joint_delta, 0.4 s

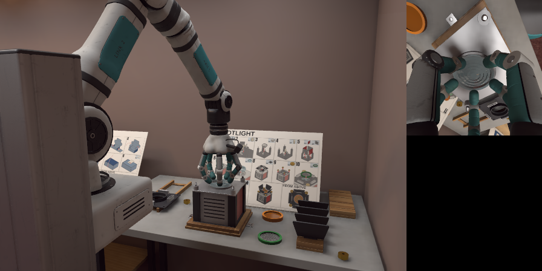R joints 15 27 110 0 43 -105, 545 -133 948, 1 -1 -100, 0 100 -1, 53, tips 0 -34 145, 34 -11 146, 20 28 146, -21 28 145, -34 -12 146. Torso joints 703. Base. Camera -399 -443 1262, 92 36 -17, 36 -93 -1

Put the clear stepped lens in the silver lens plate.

R500501500500499500517t500490502i508498501m506508501r495508502l492498501 B500500500
